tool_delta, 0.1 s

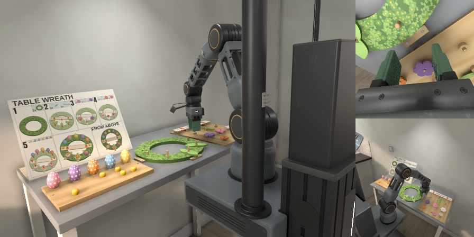R 65 285 1126, 0 100 -1, -23 1 97, 53. Base. Camera 347, -1 21 98, 100 6 0

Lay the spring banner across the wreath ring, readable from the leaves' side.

R487552500499500486500 B500500500
